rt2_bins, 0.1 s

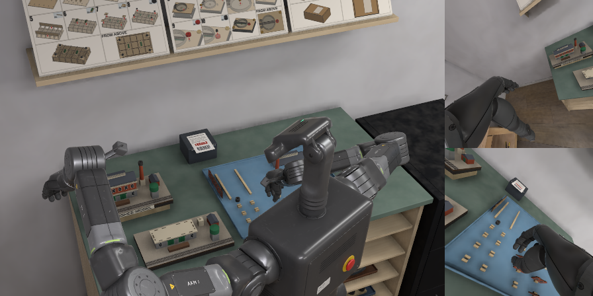R 362 -326 97, 5 -2 -100, 92 -39 6, 13, tips 15 33 125, 24 61 125, 6 61 125, -10 40 66, -22 39 59. L 381 395 501, 0 0 -100, -100 0 0, 96, tips 15 12 123, 21 -106 124, 4 -106 125, -13 -107 122, -28 -104 102. Base. Camera -587 888 1454, 56 -57 -60, -71 -71 1

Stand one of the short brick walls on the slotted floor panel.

0 123 115 126 128 128 128 218 128 128 128 128 128 128 128 128 128 128 128 128 128 128 128 128 128 128 128 128 128 0 128 128 128 128 128 128 128 128 128 128 128 128 128 128 128 128 128 128
